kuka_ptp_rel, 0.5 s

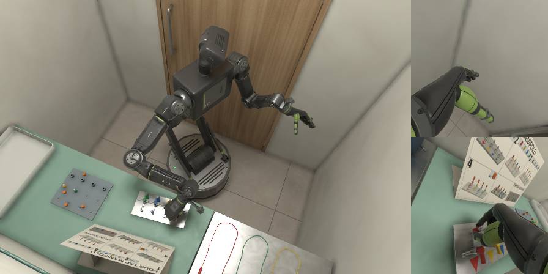R joints 31 72 -37 104 40 -106 113, 394 -525 60, 0 -1 -100, -5 -100 1, 4, tips 15 33 124, 16 58 126, 6 45 63, -10 43 57, -22 42 51. L joints 15 13 -3 130 -13 -87 98, 522 278 183, 82 -30 -49, -29 -95 9, 96, tips 15 12 123, 21 -106 124, 4 -106 125, -13 -107 122, -28 -104 102. Torso joints 471. Base. Camera 757 -723 1542, -35 36 -86, 68 73 3

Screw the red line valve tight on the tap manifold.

R: PTP_REL {A1 -8.39, A2 13.10, A3 -0.58, A4 7.09, A5 2.78, A6 24.85, A7 -14.73}
R: GRIP(14.6)
R: SET_thumb({thumb_x -0.6, thumb_y -10.5, thumb_z 0.8})
R: SET_index({index_x -1.7, index_y 12.9, index_z 0.0})
R: SET_middle({middle_x 0.0, middle_y -1.6, middle_z 3.6})
R: SET_ring({ring_x 0.2, ring_y -2.2, ring_z 3.3})
R: SET_little({little_x -0.3, little_y -2.6, little_z 3.3})
L: PTP_REL {A1 -0.04, A2 0.00, A3 0.00, A4 0.09, A5 -0.01, A6 -0.04, A7 0.00}
